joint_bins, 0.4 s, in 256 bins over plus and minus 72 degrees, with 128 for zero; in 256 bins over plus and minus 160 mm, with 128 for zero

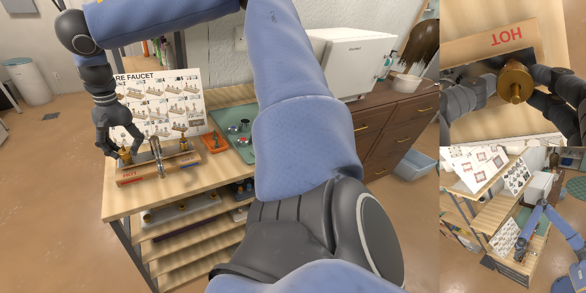R joints -46 131 52 119 -74 22 116, 658 -327 106, 1 1 -100, 79 61 1, 31, tips 0 -27 177, 15 27 178, -15 26 178. Torso joints 552. Base. Head -56 37. Camera 103 -78 521, 44 -66 -61, -83 -56 0

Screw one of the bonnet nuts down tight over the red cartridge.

130 129 125 128 130 128 195 26 128 128 128 128 128 128 128 128 128 128 128 128 128 128 128
